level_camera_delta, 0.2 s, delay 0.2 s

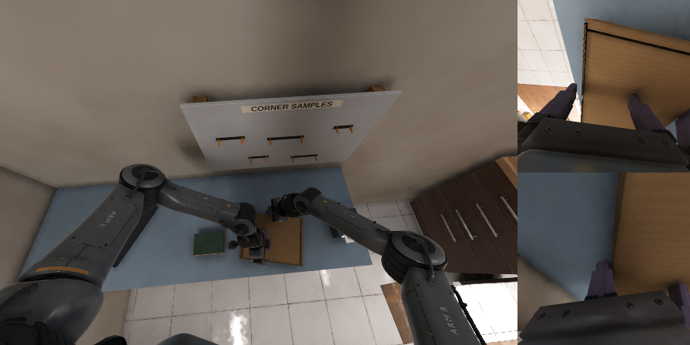R 48 852 225, -39 91 13, 6 16 -98, 0. L 20 825 63, 23 97 -11, 11 9 99, 93. Base. Head 15 63. Camera 916, 0 89 45, 100 0 0

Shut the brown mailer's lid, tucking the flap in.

R525462497508501498525 L494472508500500500461 B500500500 E501500
